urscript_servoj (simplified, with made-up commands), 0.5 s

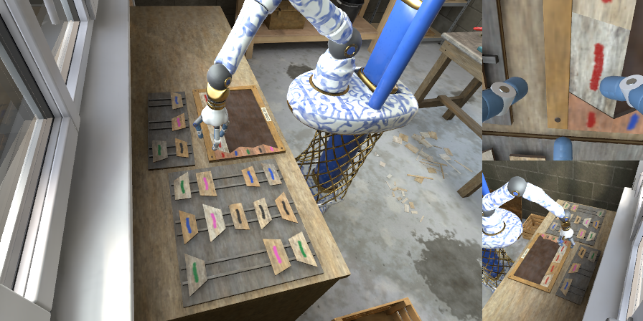R joints 2 48 22 97 -28 36 -115, 553 127 53, 7 2 -100, -87 49 -5, 68, tips 0 -41 146, 37 22 146, -36 21 147. Torso joints 576. Base. Camera 699 837 781, -23 -61 -76, -96 25 10
servoj([0.0324, 0.8320, 0.3913, 1.6973, -0.4926, 0.6349, -2.0078])
rq_move(132)
set_thumb([0.000, -0.041, 0.146])
set_index([0.037, 0.022, 0.146])
set_middle([-0.036, 0.021, 0.147])
set_torso([0.576])
set_base([0.000, 0.000, 0.0000])

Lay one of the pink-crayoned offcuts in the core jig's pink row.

servoj([-0.2131, 1.0482, 0.4067, 1.2426, -0.4587, 0.9100, -1.9056])
rq_move(133)
set_thumb([0.000, -0.042, 0.146])
set_index([0.038, 0.022, 0.146])
set_middle([-0.036, 0.021, 0.146])
set_base([0.000, 0.000, 0.0002])
